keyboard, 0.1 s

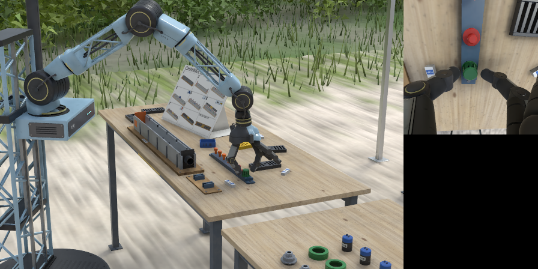R 167 877 2389, 7 100 2, 92 -7 39, 37, tips 0 -31 176, 30 122 159, 0 29 178, -30 124 157. Base. Camera 925, 0 30 96, 100 0 0

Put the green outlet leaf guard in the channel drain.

> x9 thumb 0 1 0 middle 0 -2 0
